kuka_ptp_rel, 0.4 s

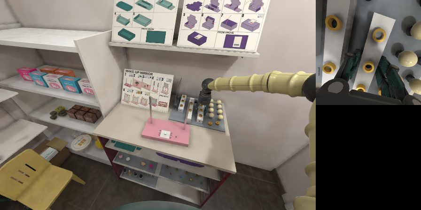R joints 109 36 47 82 112 62 50, 864 -289 40, 0 1 -100, -26 -97 0, 49. Torso joints 676. Base. Camera 136 4 676, 78 4 -63, 5 -100 0

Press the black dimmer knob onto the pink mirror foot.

PTP_REL {A1 0.92, A2 0.22, A3 0.10, A4 0.49, A5 0.26, A6 0.69, A7 0.11}
GRIP(51.6)
